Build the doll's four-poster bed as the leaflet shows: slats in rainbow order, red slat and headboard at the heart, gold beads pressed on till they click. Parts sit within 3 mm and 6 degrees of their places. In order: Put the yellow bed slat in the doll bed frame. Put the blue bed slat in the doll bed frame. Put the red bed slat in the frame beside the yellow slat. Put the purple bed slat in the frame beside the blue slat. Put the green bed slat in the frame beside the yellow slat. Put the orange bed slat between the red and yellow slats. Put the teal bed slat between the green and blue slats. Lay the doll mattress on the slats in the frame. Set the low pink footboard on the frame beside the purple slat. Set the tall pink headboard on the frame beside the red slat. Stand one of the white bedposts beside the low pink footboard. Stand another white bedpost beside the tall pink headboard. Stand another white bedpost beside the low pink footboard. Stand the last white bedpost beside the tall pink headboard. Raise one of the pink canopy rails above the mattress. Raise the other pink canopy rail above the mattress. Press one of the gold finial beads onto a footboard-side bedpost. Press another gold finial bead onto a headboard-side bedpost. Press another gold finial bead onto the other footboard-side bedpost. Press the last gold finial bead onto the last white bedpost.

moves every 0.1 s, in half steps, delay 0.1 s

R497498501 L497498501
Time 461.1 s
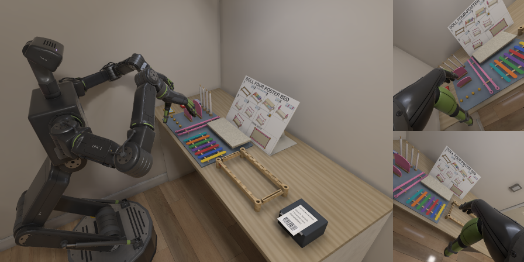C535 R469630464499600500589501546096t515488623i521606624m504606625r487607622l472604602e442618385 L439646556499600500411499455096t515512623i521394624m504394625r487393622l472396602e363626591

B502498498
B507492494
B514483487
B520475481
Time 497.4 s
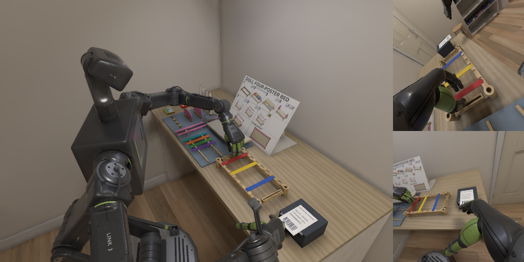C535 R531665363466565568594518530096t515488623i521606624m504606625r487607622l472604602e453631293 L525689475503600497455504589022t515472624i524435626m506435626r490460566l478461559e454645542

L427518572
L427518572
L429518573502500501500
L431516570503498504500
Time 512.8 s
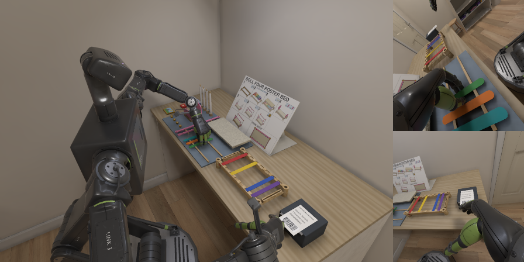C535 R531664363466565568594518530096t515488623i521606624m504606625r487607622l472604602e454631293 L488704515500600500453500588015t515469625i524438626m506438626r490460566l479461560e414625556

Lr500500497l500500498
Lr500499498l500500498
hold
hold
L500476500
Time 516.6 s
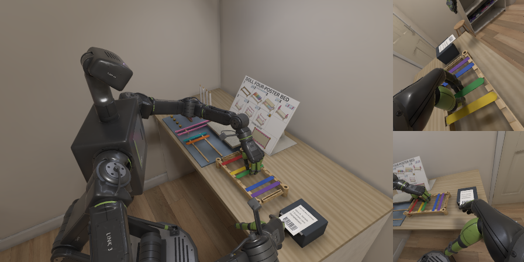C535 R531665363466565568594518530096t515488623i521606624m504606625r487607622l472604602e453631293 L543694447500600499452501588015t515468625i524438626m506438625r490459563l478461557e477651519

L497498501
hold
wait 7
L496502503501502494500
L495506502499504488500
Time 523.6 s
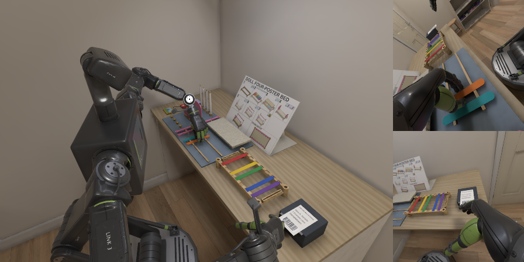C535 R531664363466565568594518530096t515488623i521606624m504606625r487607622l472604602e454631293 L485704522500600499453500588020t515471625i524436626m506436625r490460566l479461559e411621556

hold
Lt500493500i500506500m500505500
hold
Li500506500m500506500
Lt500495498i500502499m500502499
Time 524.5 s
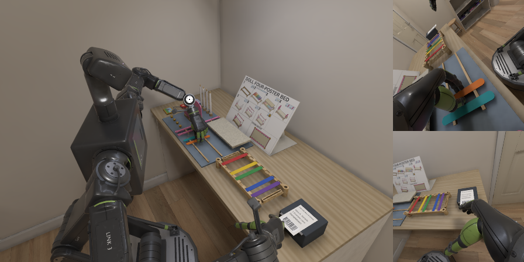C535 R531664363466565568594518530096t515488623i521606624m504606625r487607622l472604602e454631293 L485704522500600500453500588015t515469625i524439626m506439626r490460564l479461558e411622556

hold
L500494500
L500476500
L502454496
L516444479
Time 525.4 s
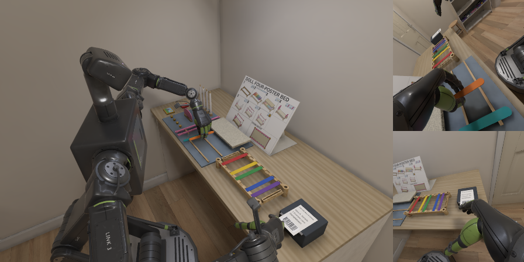C535 R530664363466565568594518530096t515488623i521606624m504606625r487607622l472604602e454631293 L492692514500600500453500588015t515469625i524439625m506439626r490459563l478461557e414624556

L569490417e583554485
L569488417
L565490417
L566490420
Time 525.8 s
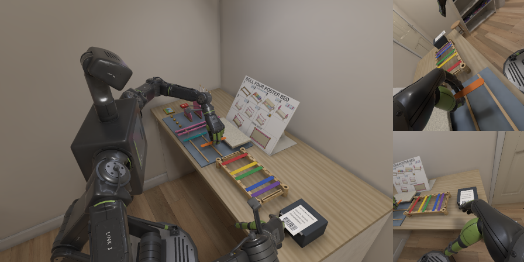C535 R531664363466565568594518530096t515488623i521606624m504606625r487607622l472604602e454631293 L507690496500600499452501588015t515469625i524439625m506439626r490459563l478461557e432637553

L567488418500498500500
L567488418
L564490419
L558498426
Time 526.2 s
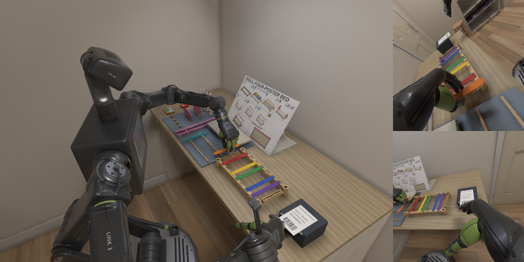C535 R531665363466565568594518530096t515488623i521606624m504606625r487607622l472604602e454631293 L522688478499600499451500587015t515469625i524439625m506439626r490459563l478461557e453646543

L552508437
L532526461501500498500
L512536482
L500524496t502495500
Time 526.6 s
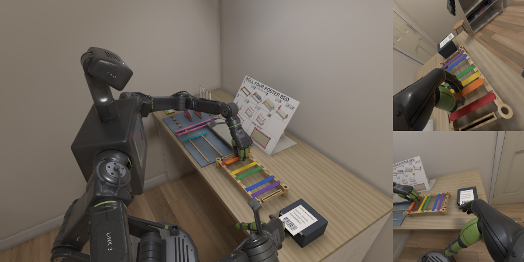C535 R531665363466565568594518530096t515488623i521606624m504606625r487607622l472604602e453630293 L533690464499600500452500587015t515469625i524439625m506439626r490459563l478461557e466650532

L497508501
hold
hold
Lt500495499
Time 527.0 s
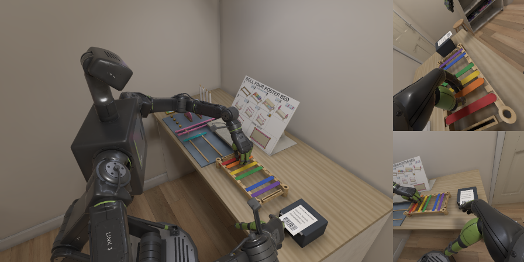C535 R531665363466565568594518530096t515488623i521606624m504606625r487607622l472604602e453630293 L534694463499600500451500587015t516469625i524439625m506439626r490459563l478461557e466652531

hold
L498496504
L497496505
hold
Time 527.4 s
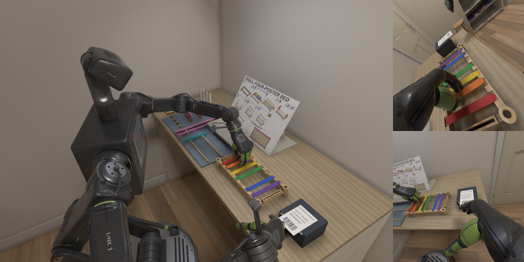C535 R531665363466565568594518530096t515488623i521606624m504606625r487607622l472604602e453630293 L534694463500600500451500587015t516469625i524439625m506439626r490459563l478461557e466651531

hold
hold
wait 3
L496504498503502495500
L496508498504504488500e494498506
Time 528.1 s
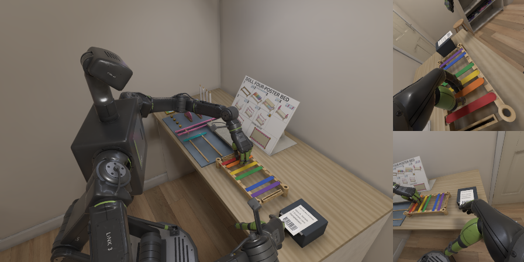C535 R531665363466565568594518530096t515488623i521606624m504606625r487607622l472604602e453630293 L534694464500600500452500587015t516469625i524439625m506439626r490459563l478461557e465651531

L496508500503504490500t499495498i500502500
L497506501
hold
L496502500
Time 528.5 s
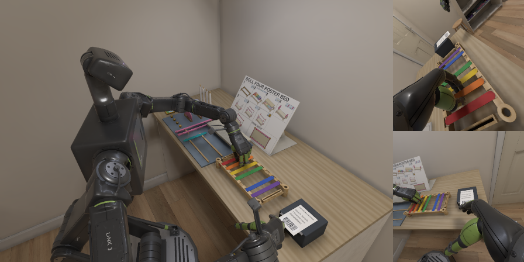C535 R531665363466565568594518530096t515488623i521606624m504606625r487607622l472604602e453631293 L534696463505600502454501589015t515468625i524439626m506438626r490459563l478461557e465651532

L497502501498500504500
L498504504496500507500
hold
Lt501497499
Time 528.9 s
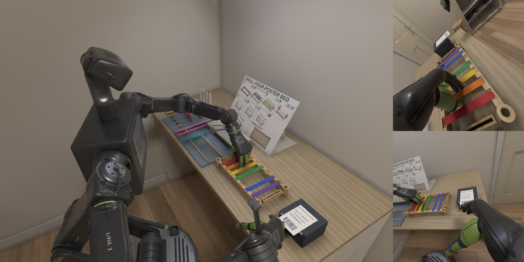C535 R531665363466565568594518530096t515488623i521606624m504606625r487607622l472604602e453630293 L533697463502600500454501589014t515468625i524439626m506438626r490459563l478461557e465652532

L497500501t500499500i500501500m500501500
Lt500501500i500499500m500499500
Lt500503500i500496500m500496500
Lt500504500i500495500m500494500
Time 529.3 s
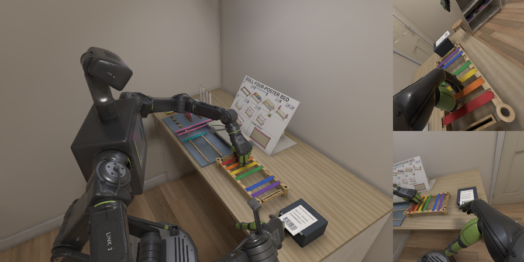C535 R531665363466565568594518530096t515488623i521606624m504606625r487607622l472604602e453631293 L533697463502600500454501589016t515470625i524438626m506438626r490459563l478461557e465652532

Lm500495500
hold
Lm500496501
Lm500495502
hold
Lm500494502
hold
Lt500501500m501494502
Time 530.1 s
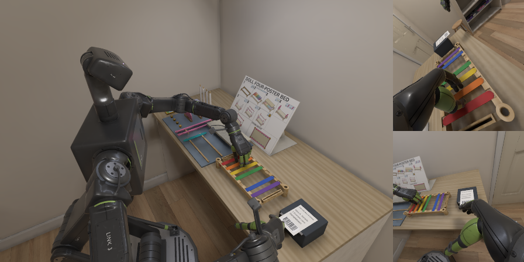C535 R531665363466565568594518530096t515488623i521606624m504606625r487607622l472604602e453631293 L533697463502600500454501589023t515473625i524433626m506435625r490459563l478461557e465652532

L500496500m501493502
L500478500
L496458503
L482452522i500499500m500500499r500500501l500500501
L466460543t501498499i500503499m499504498r500501503l500500503
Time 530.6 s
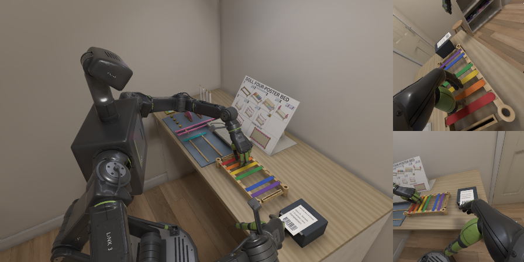C535 R531665363466565568594518530096t515488623i521606624m504606625r487607622l472604602e453631293 L533693463502600500454501589027t515473625i524433626m507429627r490459563l478461557e465650532

L451482562t501495499i499504499m499505498r500501502l501500502
L441502577499500502500t500498500i500502500m499505500r500500502l501500502
L437510580t500498500i500502500m500501500r499500500l501500500
L438510578t500499500r500500499l500500499
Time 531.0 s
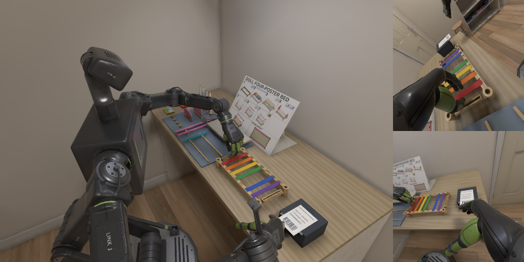C535 R531665363466565568594518530096t515488623i521606624m504606625r487607622l472604602e453630293 L523688476502600500453501588020t515470624i524436625m506434625r490460565l479461559e453646542

L437510580499500502500t500501500i500499500m500501500r500500501l500500501
L437510580t500501500i500499500r500500501l500500501
L435512579
L437510580
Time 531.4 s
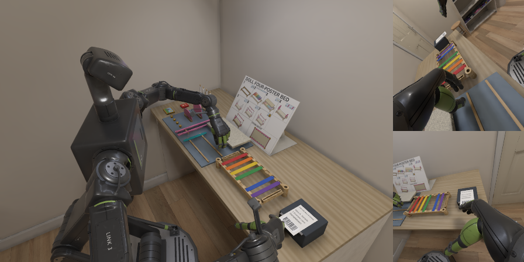C535 R531665363466565568594518530096t515488623i521606624m504606625r487607622l472604602e453631293 L510691493502600500453501588020t515471624i524436626m506435625r490460566l479461560e435640552

L437510580499498502500
L435510579
L435510579
L438512578
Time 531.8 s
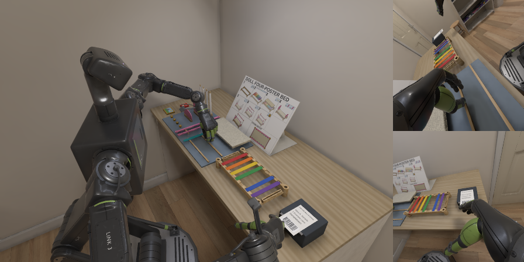C535 R531664363466565568594518530096t515488623i521606624m504606625r487607622l472604602e454631293 L496693511501600499453502588020t515471624i524436626m506435625r490460566l479461560e418628556

L440510574501500503500
L446510567
L461516547
L475520530
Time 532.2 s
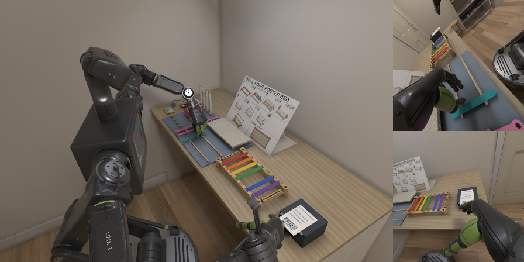C535 R530664363466565568594518530096t515488623i521606624m504606625r487607622l472604602e454631293 L483695527501600499452501588020t515471624i524436626m506435625r490460566l479461560e408616556

L488514514
hold
hold
hold
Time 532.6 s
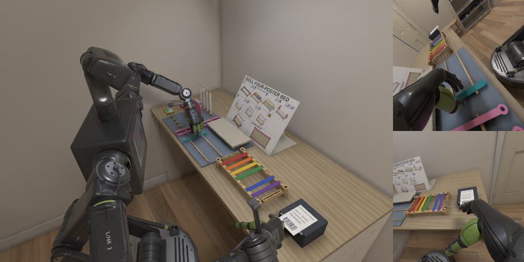C535 R531664363466565568594518530096t515488623i521606624m504606625r487607622l472604602e454631293 L480699531501600499452501588020t515471624i524436626m506435625r490460566l479461560e407614555

hold
hold
L501500498
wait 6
L499508497
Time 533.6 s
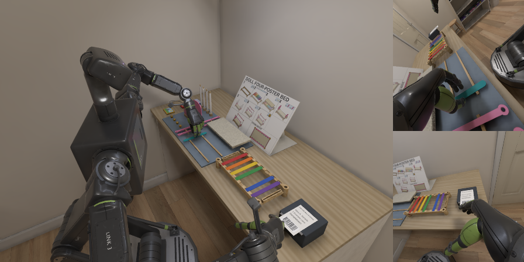C535 R531664363466565568594518530096t515488623i521606624m504606625r487607622l472604602e454631293 L480699531500600499452501588020t515471624i524436626m506435625r490460566l479461560e407615555

L502516496
L502516496
L501512498
L500512500
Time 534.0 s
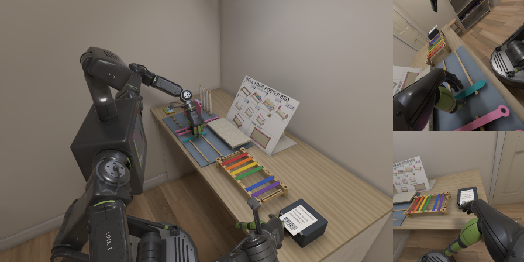C535 R531664363466565568594518530096t515488623i521606624m504606625r487607622l472604602e454631293 L480702530500600499452501588020t515471624i524436626m506435625r490460566l479461560e408616556

L498510499
L498506499
hold
hold
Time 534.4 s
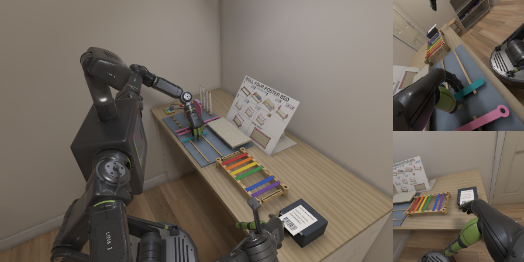C535 R531664363466565568594518530096t515488623i521606624m504606625r487607622l472604602e454631293 L480704530500600499452501588020t515471624i524436626m506435625r490460566l479461560e409617556

L500500500500502500500t500496500i500506500m500505500
hold
Lt500496500i500506500m500506500
Lt500499499i499503499m500501499
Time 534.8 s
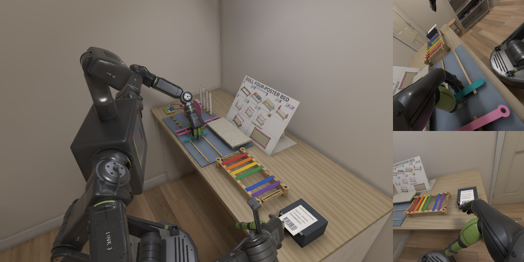C535 R531664363466565568594518530096t515488623i521606624m504606625r487607622l472604602e454631293 L480704530500600499453501588015t515470625i524439626m506439626r490460566l479461560e409618556

Lt500497499m500501499r500500499l500500499
Lr500500498l500500498
Lr500500497
Ll501499498
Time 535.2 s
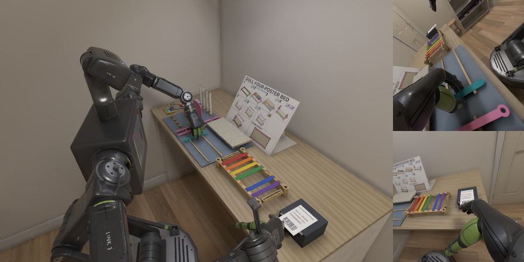C535 R530664363466565568594518530096t515488623i521606624m504606625r487607622l472604602e454631293 L480704530500600499453501588015t515470624i524440626m506439625r490460565l478461559e409618556

hold
hold
L499476502
L502452496
L517442477
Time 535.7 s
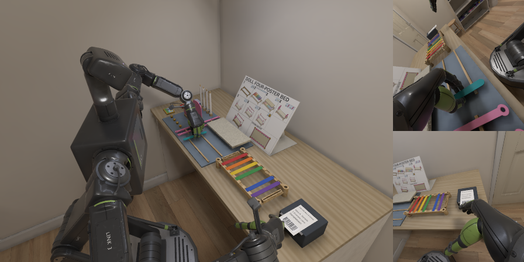C535 R531664363466565568594518530096t515488623i521606624m504606625r487607622l472604602e454631293 L480700530500600499453501588015t515470624i524440626m506439625r490460563l479460557e408617556

L533448454500498500500
L550466432
L560484418
L562492413
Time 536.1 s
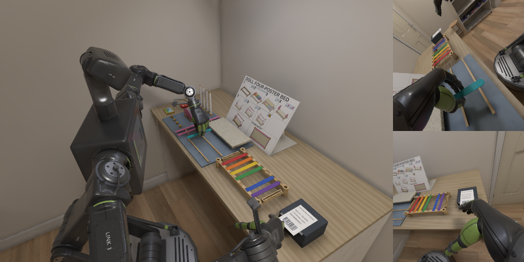C535 R530664363466565568594518530096t515488623i521606624m504606625r487607622l472604602e454631293 L488692519500600500453500588015t515470624i524440626m506439625r490460563l479460557e410618556

L565492412e568568496
L563490411
L562490410
L562492410498498499500
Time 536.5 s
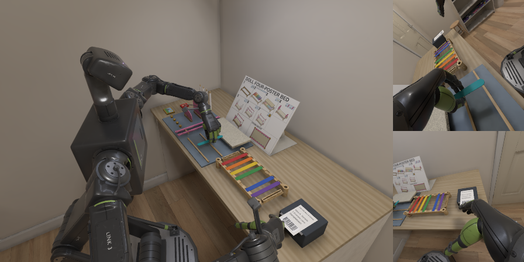C535 R531664363466565568594518530096t515488623i521606624m504606625r487607622l472604602e454631293 L502690500500600500453500588015t515470624i524440626m506439625r490460563l479460557e425633555

L562492413
L561490412
L560490414
L560492414
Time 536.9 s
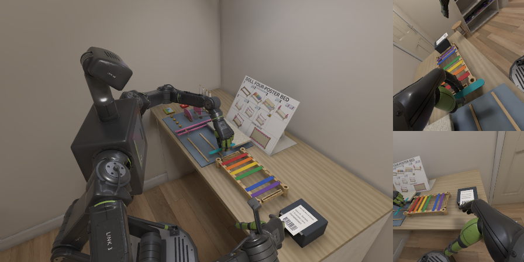C535 R531665363466565568594518530096t515488623i521606624m504606625r487607622l472604602e454631293 L516689480500600499452501588015t515470624i524440626m506439625r490460563l479460557e444645547

L560492414e585516443
L560490414
L560490414
L560492414
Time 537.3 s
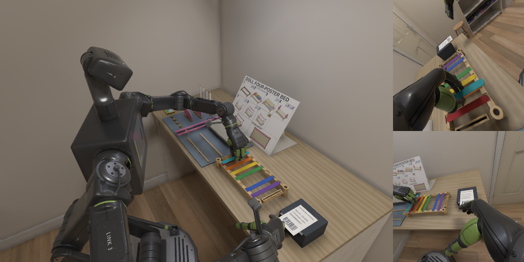C535 R531665363466565568594518530096t515488623i521606624m504606625r487607622l472604602e453630293 L530688461499600499452501588015t515470624i524440626m506439625r490460563l479460557e463649534

L559492416
L553500422
L548510432
L530526457
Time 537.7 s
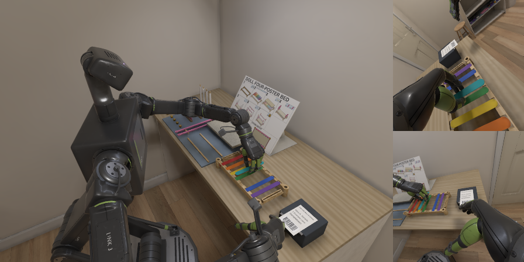C535 R531665363466565568594518530096t515488623i521606624m504606625r487607622l472604602e453630293 L543688442499600499452500588015t515470624i524440626m506439625r490460563l479460557e478650517

L512536482499498497500
L501526498
hold
hold
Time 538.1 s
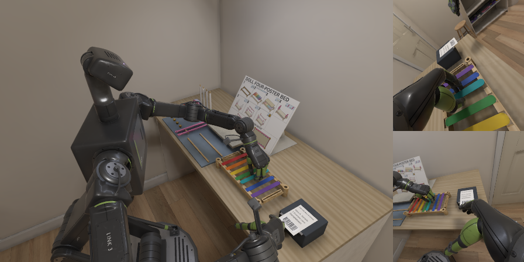C535 R531665363466565568594518530096t515488623i521606624m504606625r487607622l472604602e453630293 L546693438500600499451501587015t515470624i524440626m506439625r490460563l479460557e481653510

hold
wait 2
L498498504
L497498505
hold
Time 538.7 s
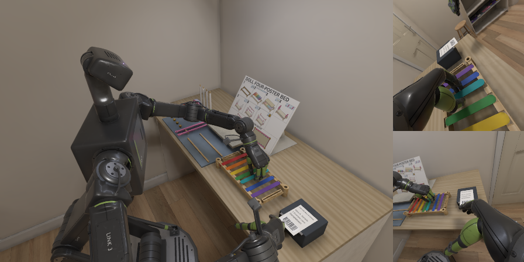C535 R531665363466565568594518530096t515488623i521606624m504606625r487607622l472604602e453630293 L546693438500600499451501587015t515470624i524440626m506439625r490460563l479460557e481653510

hold
hold
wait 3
L499504502502500496500
L499510502502500492500
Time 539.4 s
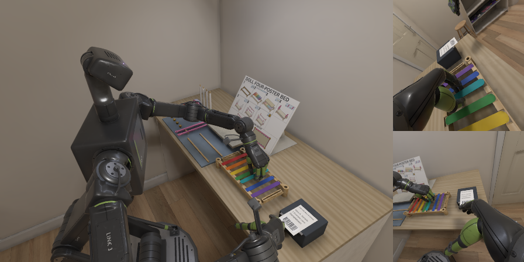C535 R531665363466565568594518530096t515488623i521606624m504606625r487607622l472604602e453630293 L546694439500600499451501587015t515470624i524440626m506439625r490460563l479460557e481653511

L499512502501500494500
L499508502
L496502500
L494500499
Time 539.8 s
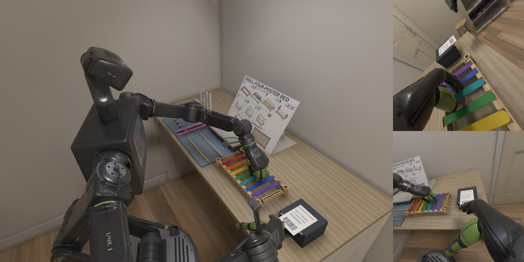C535 R531665363466565568594518530096t515488623i521606624m504606625r487607622l472604602e453630293 L547696439504600500451502587015t515470624i524440626m506439625r490460563l479460557e480654511

L497502501499500502500
L499504502497500505500
hold
L499500502499500502500i500501500
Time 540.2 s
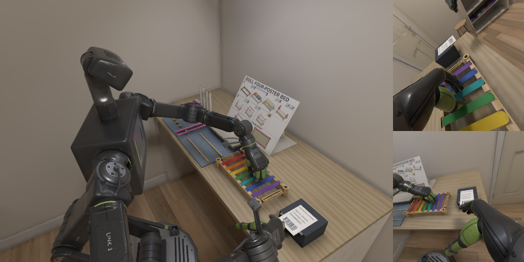C535 R531665363466565568594518530096t515488623i521606624m504606625r487607622l472604602e453630293 L546697439501600499451502587015t515470624i524440626m506439625r490460563l479460557e480655510

Lt500499500m500501500
Lt500501500i500499500m500499500
Lt500503500i500497500m500496500
L497498501t500503500
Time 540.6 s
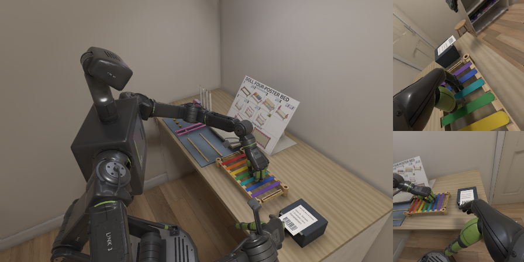C535 R531665363466565568594518530096t515488623i521606624m504606625r487607622l472604602e453630293 L546697439501600499451502587017t514471624i524439626m506439625r490460563l479460557e480655510

Li500497500
Lt500499500
Lt500499500m500497501
hold
Lm500496501
hold
Lm500496501
Lm500495502
L499494502
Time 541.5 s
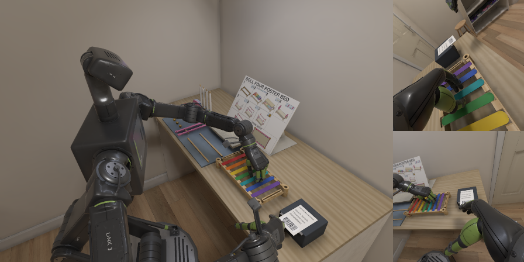C535 R531665363466565568594518530096t515488623i521606624m504606625r487607622l472604602e453630293 L546697439501600499451502587021t515472624i524436626m506437625r490460563l479460557e480655510

L499474502
L498454504500498500500e509474509
L493450521500490500500i500498500m500500499r500500501l500500501
L489458542500482500500m500502499r500500502
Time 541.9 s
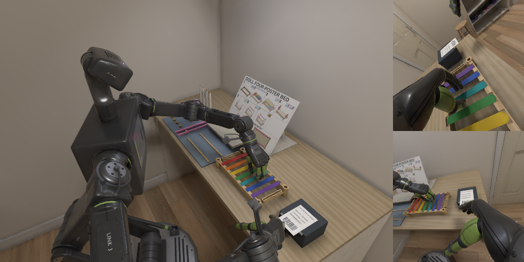C535 R531665363466565568594518530096t515488623i521606624m504606625r487607622l472604602e453630293 L546691439501600499450502586023t515472624i524436626m506432627r490460563l479460557e481652511

L485476562498472499500i500499500l500500502
L483490575497464501500r500500502
L481498578499464502500l500501501
L481500578500464500500
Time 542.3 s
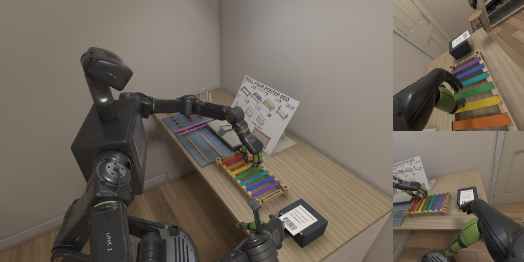C535 R531665363466565568594518530096t515488623i521606624m504606625r487607622l472604602e453630293 L543686453501600498431502573023t515472624i524434626m506434626r490460565l479460559e475650522

L480500580500462500500
L480500580499462502500
L481498578499462502500
L481500578502462501500
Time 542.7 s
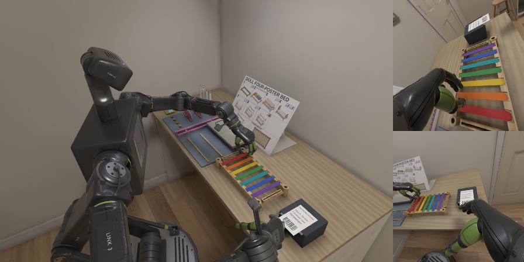C535 R531665363466565568594518530096t515488623i521606624m504606625r487607622l472604602e453631293 L539687470501600498413502550023t515472624i524434626m506434626r490460566l478461559e464650533

L480498580502464501500e455484537
L480498580499464502500
L481500578500462500500
L481500578500462500500
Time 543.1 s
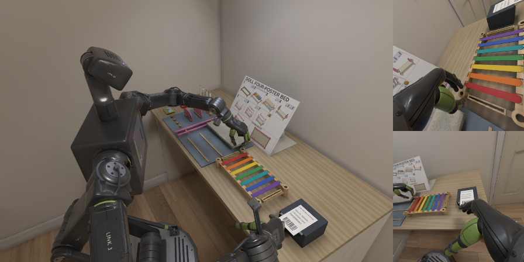C535 R531665363466565568594518530096t515488623i521606624m504606625r487607622l472604602e453630293 L535687488501600499403501523023t514472624i524434626m506434626r490460566l478461559e454647542

L481498578500464500500
L480498580499462502500
L480498580499462502500
L480500580502462501500
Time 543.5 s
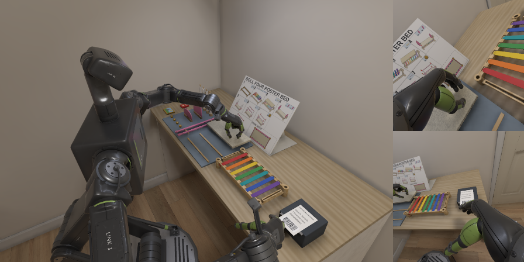C535 R531665363466565568594518530096t515488623i521606624m504606625r487607622l472604602e453630293 L531687505501600498400501494023t514472624i524434626m506434626r490460566l478461559e444645547

L481500578502462501500
L481498578500464500500
L481498574500464500500
L483500566502468501500
